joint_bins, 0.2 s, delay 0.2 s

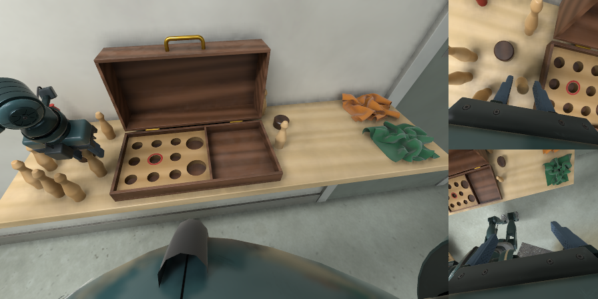R joints 1 143 24 83 -35 111 -165, 331 -348 1330, 0 0 -100, 0 -100 0, 110. L joints 66 61 -69 113 65 -82 49, 486 274 929, 34 0 -94, -1 -100 0, 42. Torso joints 389. Base. Head -8 48. Camera 107 -11 1315, 66 -9 -74, -14 -99 0

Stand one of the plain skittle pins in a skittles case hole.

128 128 128 128 128 128 128 255 128 128 128 128 129 129 128 97 128 128 128 128 128 128
